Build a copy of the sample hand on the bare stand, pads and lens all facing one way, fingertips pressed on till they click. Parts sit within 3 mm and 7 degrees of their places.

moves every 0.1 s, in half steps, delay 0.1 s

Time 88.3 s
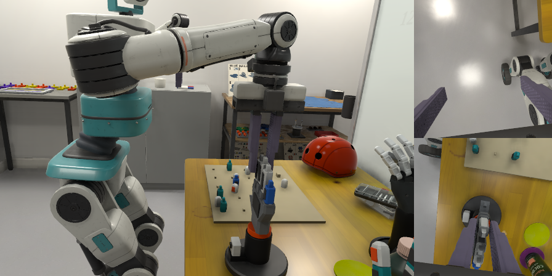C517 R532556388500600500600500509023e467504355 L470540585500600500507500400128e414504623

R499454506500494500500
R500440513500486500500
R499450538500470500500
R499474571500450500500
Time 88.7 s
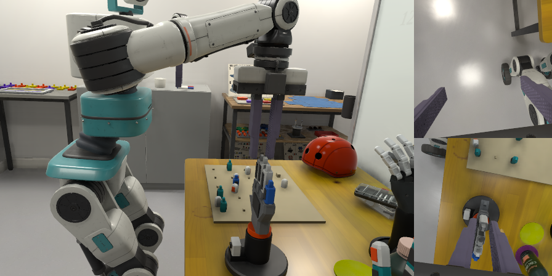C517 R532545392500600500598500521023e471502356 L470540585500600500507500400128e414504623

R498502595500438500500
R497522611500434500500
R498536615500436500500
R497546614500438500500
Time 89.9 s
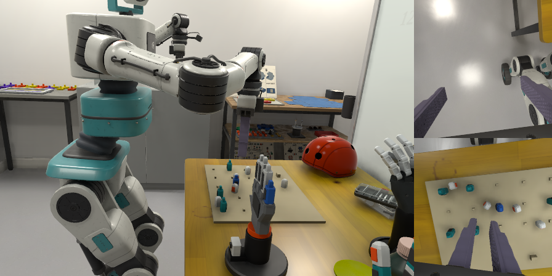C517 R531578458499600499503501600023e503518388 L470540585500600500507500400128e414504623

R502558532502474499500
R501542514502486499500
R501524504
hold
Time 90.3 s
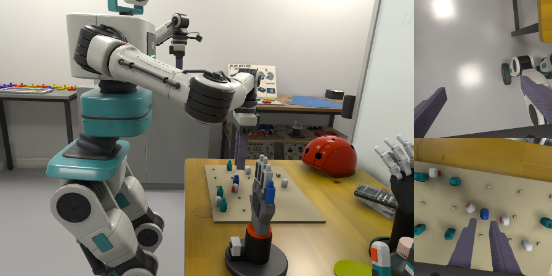C517 R531588462500600500490500599023e504522392 L470540585500600500507500400128e414504623

hold
hold
R500500500
R500504500
R500518500500502500500
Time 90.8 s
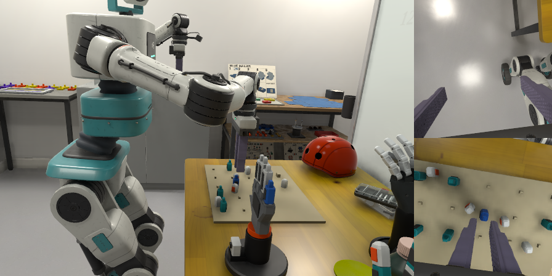C517 R531588462500600500490500600023e504522392 L470540585500600500507500400128e414504623

R500532500
R498542501
R498544501
R501536502
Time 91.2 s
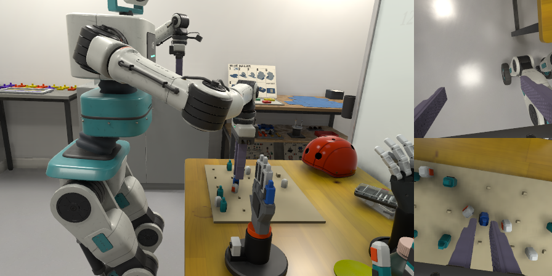C517 R531596462500600500491500600023e503526392 L470540585500600500507500400128e414504623

R500528500
R502518499
R499510498500502500477
R500504500
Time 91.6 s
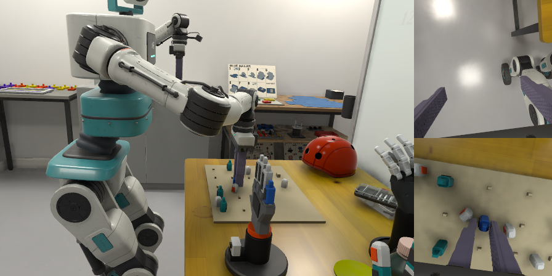C517 R531601462500600500492500600021e502528393 L470540585500600500507500400128e414504623

R500502500
hold
R500494500
R500474500
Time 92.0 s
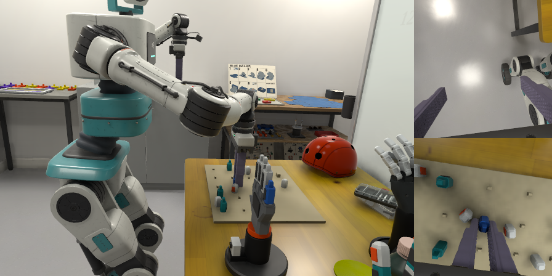C517 R531599462500600500492500600017e502528393 L470540585500600500507500400128e414504623

R499450493499506498500
R499426473492524499500
R502412450486544498500
R501414423484560495500
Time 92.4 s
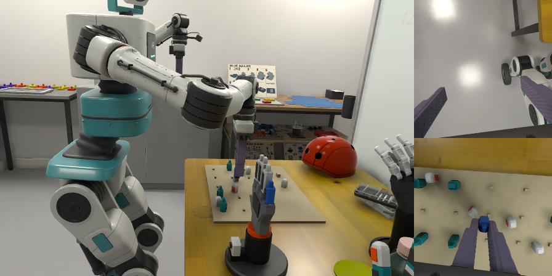C517 R531583455502600494515506599017e503522390 L470540585500600500507500400128e414504623

R500424402481570492500e486448455
R500436389480572490500e478432446
R502444385480572488500e472428448
R502450382481572485500e465430449
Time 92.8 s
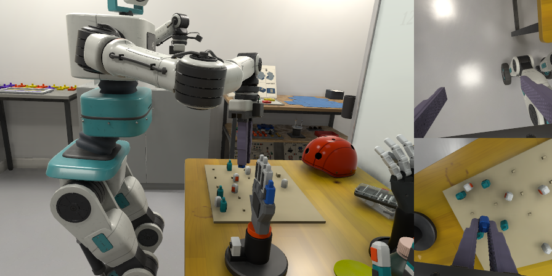C517 R531569431503598479565514575017e498508378 L470540585500600500507500400128e414504623

R499458382481572482500e461448449
R501468383481570479500e456462456
R501476388480568478500e457470460
R502488398482564476500 Le497496500
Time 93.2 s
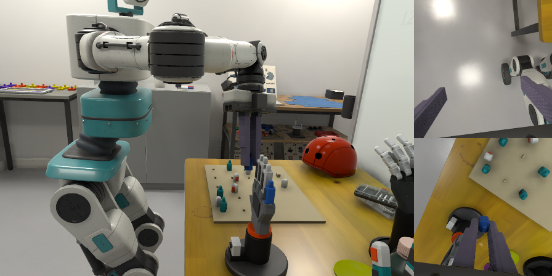C517 R531563408504594466593509536017e488499368 L470540585500600500507500400128e414505623

R502502415484554477500
R503518445491532485500
R502524473495514494500
R501512492
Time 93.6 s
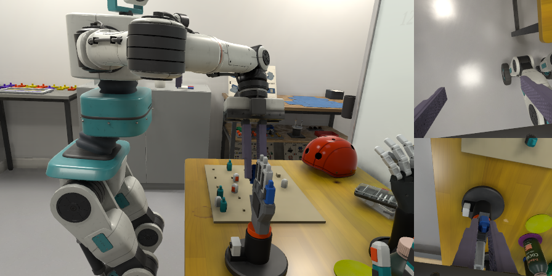C517 R532566395504590457600500509017e483499364 L470540585500600500507500400128e414504623

hold
hold
R500502500
hold
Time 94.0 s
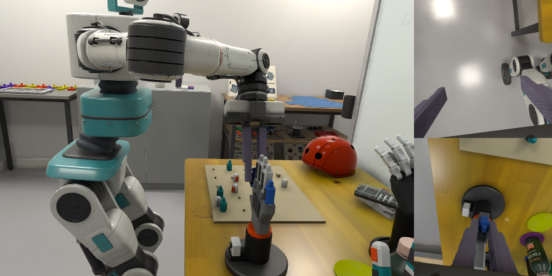C517 R532567395504590457600500509017e483500364 L470540585500600500507500400128e414504623

R500504497
R502506496500502500500
R502508496
R502508496
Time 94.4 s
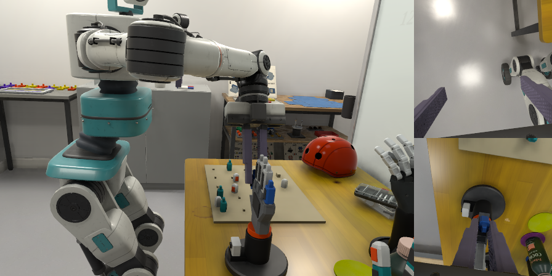C517 R532568394504590457600500508017e483500364 L470540585500600500507500400128e414504623

R499508496
R499508496
R501510494
R501510494
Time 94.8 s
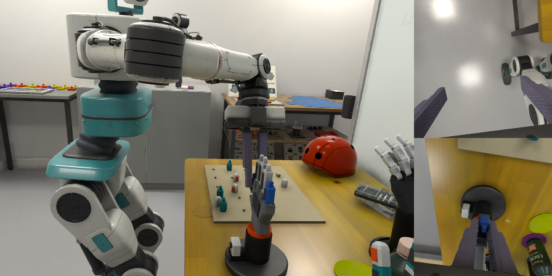C517 R532570393504590457600500508017e483501363 L470540585500600500507500400128e414504623

R501508494
R499508496
hold
R501508494500500500500
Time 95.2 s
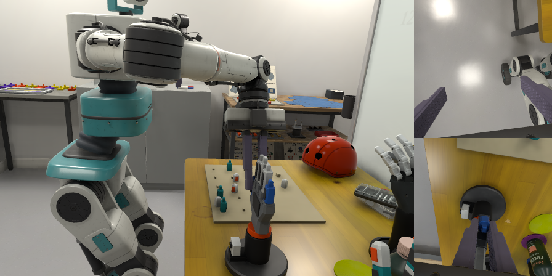C517 R532570393504590458600499509017e483501363 L470540585500600500507500400128e414504623

hold
hold
R502502499
hold
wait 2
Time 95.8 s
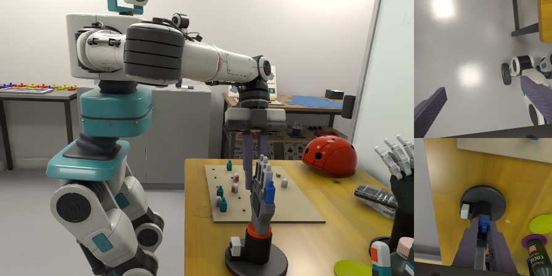C517 R532570393504590458600499508017e483501363 L470540585500600500507500400128e414504623

R500500500
hold
hold
hold
R500500500500500500514
R500500500500500500511
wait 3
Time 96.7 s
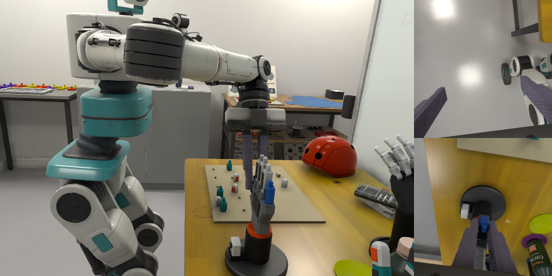C517 R532570393504590458600499508028e483501363 L470540585500600500507500400128e414504623

hold
hold
R499488506
R498470514
R499458521501490504500
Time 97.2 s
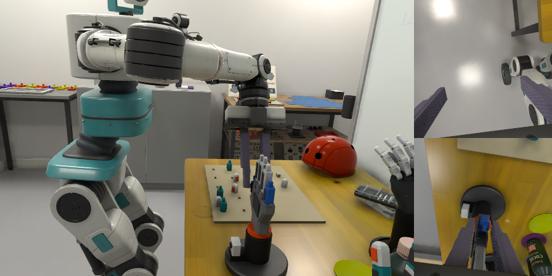C517 R532567395504590458600499508028e483500364 L470540585500600500507500400128e414504623

R501454527503476510500
R503464530505456519500
R507480532506440528500
R510492530508432529500
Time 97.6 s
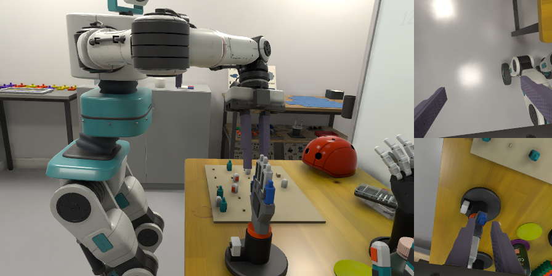C517 R532560401504592462592512538028e486497366 L470540585500600500507500400128e414504623

R512498531508428529500
R513504530508426527500
R513510530510426525500e509494508
R513512530508426524500
